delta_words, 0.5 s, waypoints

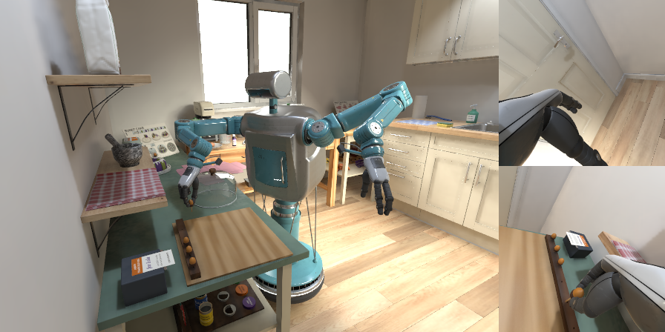R -237 419 892, 0 100 -1, -49 -1 -87, 6, tips 15 32 124, 16 61 125, 7 45 63. L 369 346 711, 0 100 0, -4 0 100, 96, tips 15 12 123, 21 -106 124, 4 -106 125. Base. Camera 556, -1 30 95, 100 2 0

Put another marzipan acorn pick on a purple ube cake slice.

R left 4 up 1 away 26 cw 2 close 6t501511497i501490497m500500499 L up 1 tipaway 0
